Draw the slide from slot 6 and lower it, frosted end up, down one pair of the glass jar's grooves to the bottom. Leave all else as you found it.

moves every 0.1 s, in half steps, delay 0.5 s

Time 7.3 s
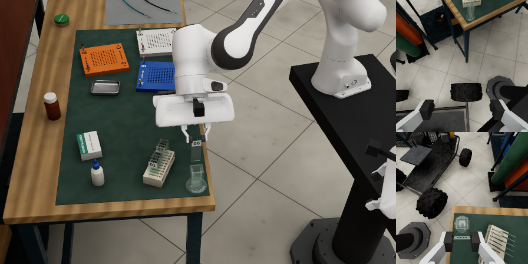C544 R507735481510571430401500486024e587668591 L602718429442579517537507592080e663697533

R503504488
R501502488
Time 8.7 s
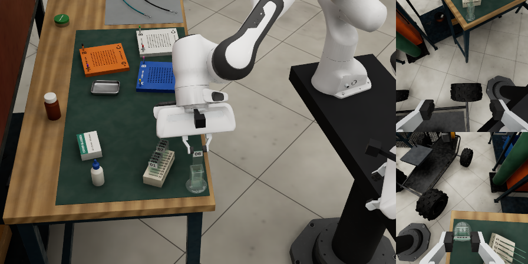C544 R508739475512571431401501485024e585672588 L602718429442579517537507592080e663697533

R500512500
R500512500
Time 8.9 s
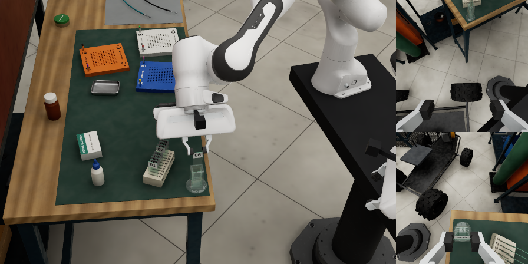C544 R508740475512571431401501485024e585672588 L602718429442579517537507592080e663697533

R500510500
R500510500
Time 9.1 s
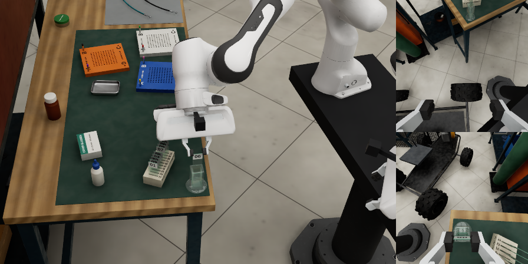C544 R508742475512571431401501485024e585673588 L602718429442579517537507592080e663697533

R500512500
R500512500
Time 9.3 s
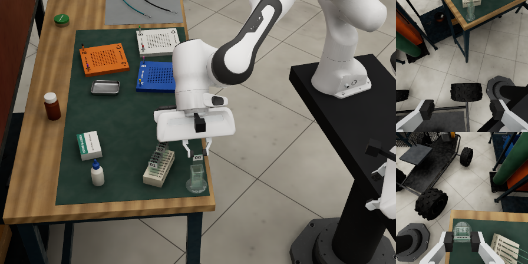C544 R508743475512571431401501485024e585673588 L602718429442579517537507592080e663697533

R500510500
R500512500
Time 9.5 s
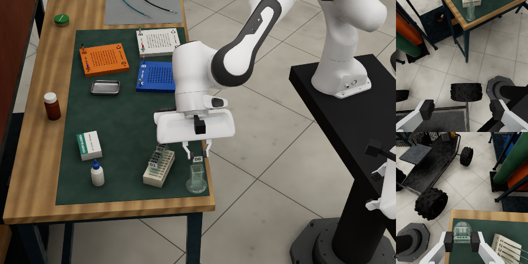C544 R508744475512571431401501485024e584674587 L602718429442579517537507592080e663697533

R500512500
R500512500
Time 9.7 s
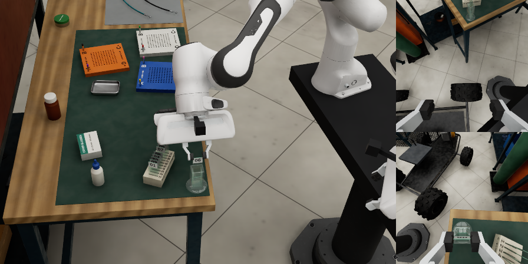C544 R508745475512571431401501485024e584674587 L602718429442579517537507592080e663697533

R500510500
R500512498
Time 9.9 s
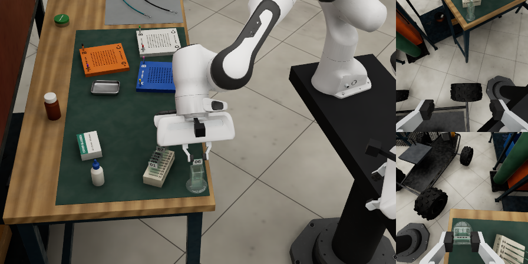C544 R508747475512571431401501485024e584675587 L602718429442579517537507592080e663697533

R500512500
R500510500
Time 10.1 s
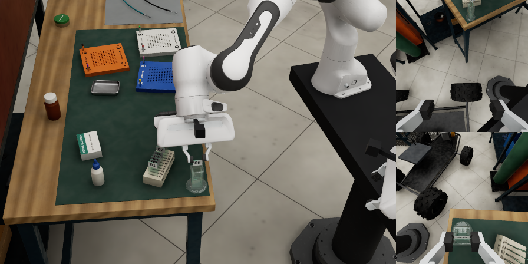C544 R508748475512571431401501485024e584675587 L602718429442579517537507592080e663697533

R500510500
R500512500
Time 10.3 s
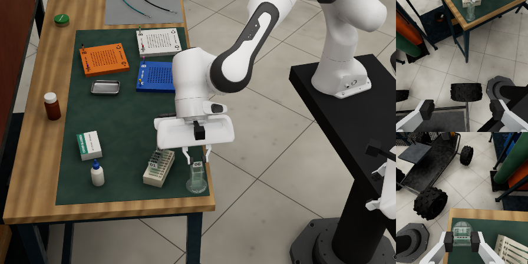C544 R508749475512571431401501485024e583676587 L602718429442579517537507592080e663697533

R500510500
R500500500
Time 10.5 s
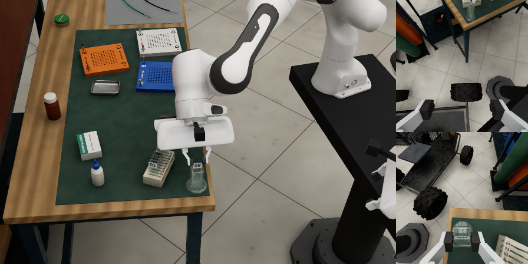C544 R508751475512571431401501485024e583676586 L602718429442579517537507592080e663697533

hold
hold
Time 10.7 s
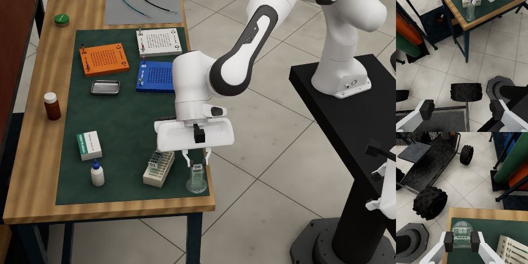C544 R508752475512571431401501485024e583677586 L602718429442579517537507592080e663697533

hold
hold
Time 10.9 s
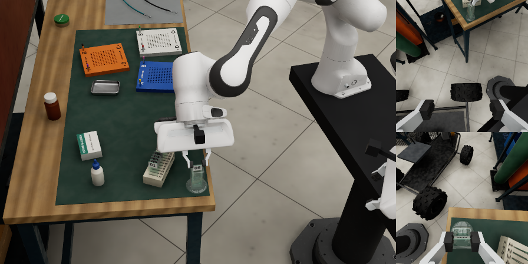C544 R508752475512571430401501485024e583677586 L602718429442579517537507592080e663697533

hold
R500500500500500500521
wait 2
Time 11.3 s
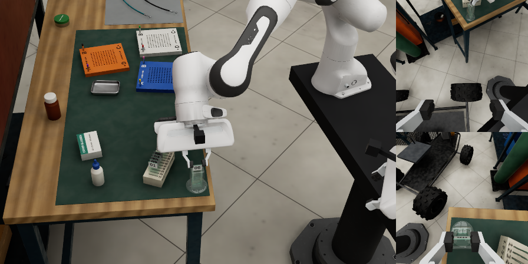C544 R508752475512571431401501485024e583677586 L602718429442579517537507592080e663697533

hold
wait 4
R500492500
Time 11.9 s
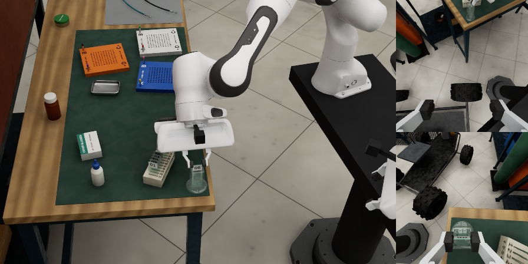C544 R508752475512571431401501485036e583677586 L602718429442579517537507592080e663697533

R500478500
R499458512
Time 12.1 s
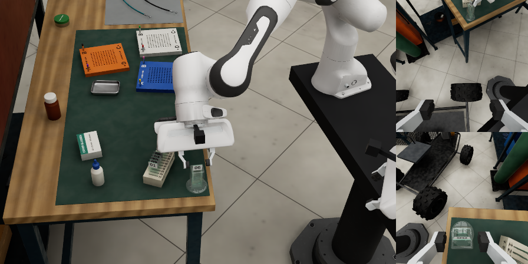C544 R508752475512571431401501485045e583677586 L602718429442579517537507592080e663697533

R495440532
R489430553
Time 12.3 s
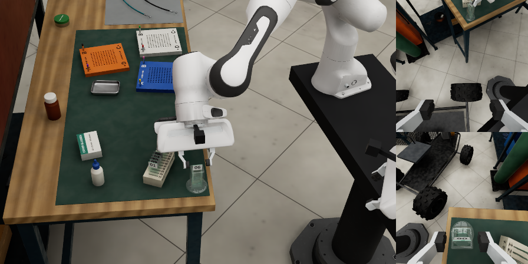C544 R508752475512571431401501485045e583677586 L602718429442579517537507592080e663697533

R489432563500498500500
R490442559
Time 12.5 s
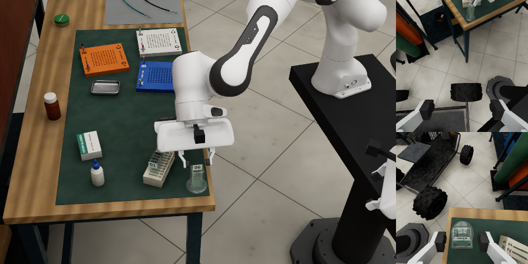C544 R508750475512571431401501485045e583676587 L602718429442579517537507592080e663697533

R491458545
R496476526
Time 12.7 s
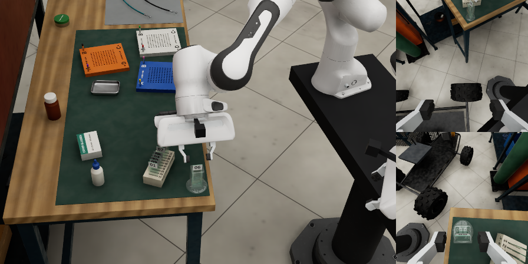C544 R508744478511571430401501485045e585672589 L602718429442579518538507592080e663697533

R498490510
hold
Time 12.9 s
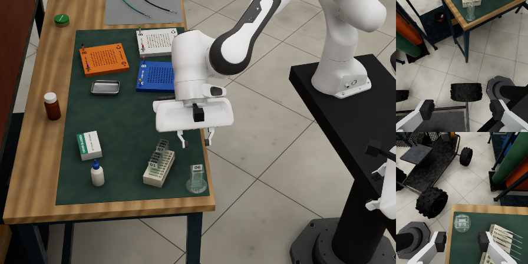C544 R507738483511571430401501485045e586669591 L602718429442579518538507592080e663697533

hold
hold
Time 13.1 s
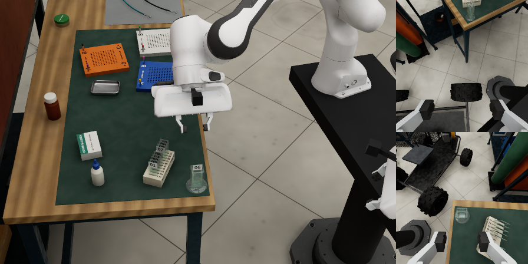C544 R506731490512571430401501484045e589662597 L602718429442579518538507592080e663697533

R500500500
hold
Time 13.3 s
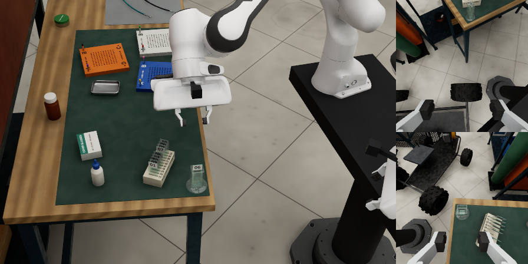C544 R506730492512571430401501484045e589662598 L602718429442579518538507592080e663697533

hold
hold
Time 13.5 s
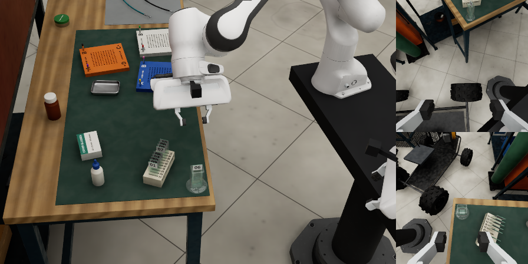C544 R506730492512571431401501484045e589662598 L602718429442579518538507592080e663697533

hold
hold
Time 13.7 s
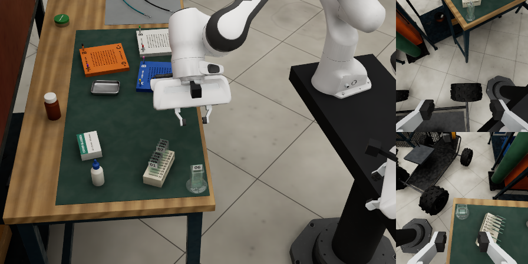C544 R506730492512571431401501484045e589662598 L602718429442579517538507592080e663697533

hold
hold
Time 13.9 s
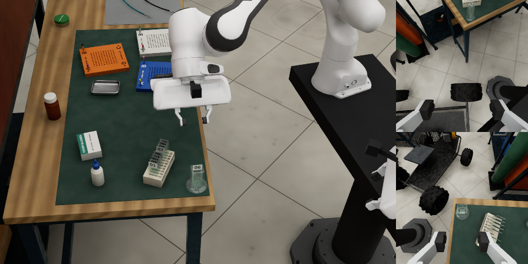C544 R506730492512571431401501484045e589662598 L602718429442579517537507592080e663697533

hold
